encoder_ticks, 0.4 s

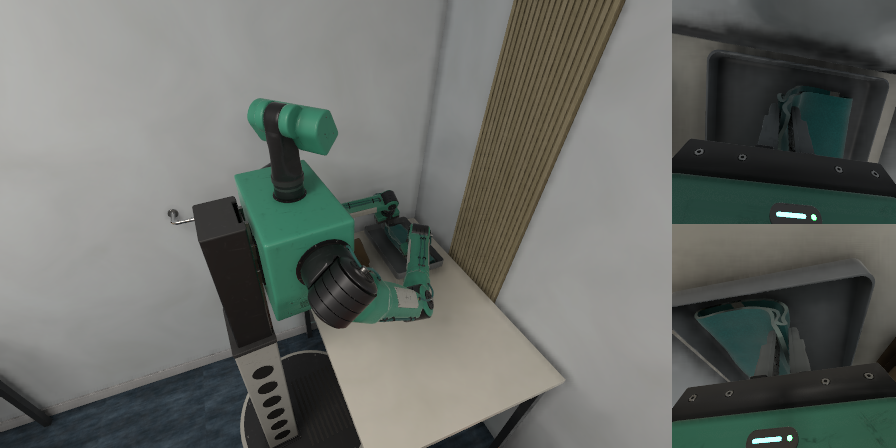R joints 43 -10 -59 56 35 -71 -33, 608 187 62, 14 29 -95, -99 11 -11, 12. L joints 23 28 -18 81 14 -91 -85, 624 430 64, 15 29 -95, 99 -10 12, 11. Torso joints 724. Base. Camera -105 -644 1080, 31 72 -62, 91 -41 -2
2537,1935,1378,2690,2448,1244,1677,12,2306,2365,1845,2971,2207,1017,1085,11,724,0,0,2048

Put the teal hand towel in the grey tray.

2516,1936,1369,2686,2435,1266,1680,8,2284,2364,1841,2965,2197,1041,1098,8,724,0,0,2048
